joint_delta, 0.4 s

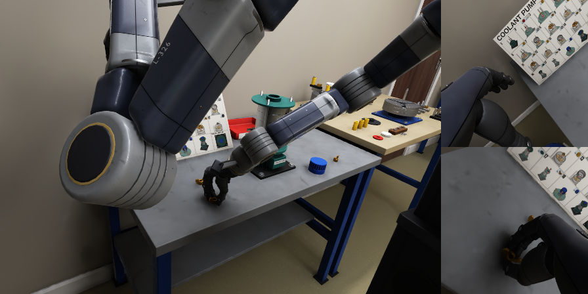R joints -11 39 -99 64 2 -60 93, 362 133 15, 0 0 -100, 96 30 -1, 14, tips 15 32 125, 24 62 126, 6 60 126, -9 40 66, -22 39 60. L joints 92 41 -67 127 47 -95 8, 383 330 336, 0 0 -100, -100 0 0, 96, tips 15 12 123, 21 -106 124, 4 -106 125, -13 -107 122, -28 -104 102. Torso joints 709. Base. Camera -221 424 491, 81 -40 -43, -41 -91 8

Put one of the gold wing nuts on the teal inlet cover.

R500500500500500500500486t500509498i499494498m500494498r500500499l500500499 B500500500
